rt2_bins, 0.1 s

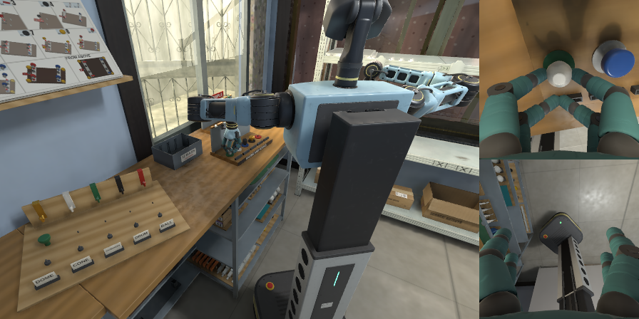R 347 -301 271, 0 0 -100, -68 -73 0, 112, tips 19 -66 131, 19 66 131, -19 66 131, -19 -66 131. L 508 282 62, 0 0 -100, 55 -83 0, 25, tips 19 21 130, 19 -21 131, -19 -5 126, -19 6 126. Base. Camera -593 416 676, 84 -13 -52, -16 -99 0

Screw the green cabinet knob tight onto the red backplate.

0 128 128 128 128 128 128 0 128 128 128 128 128 128 128 128 128 128 128 128 127 131 128 128 129 83 231 128 128 128 128 128 128 128 128 128 128 128 128 128 128 128
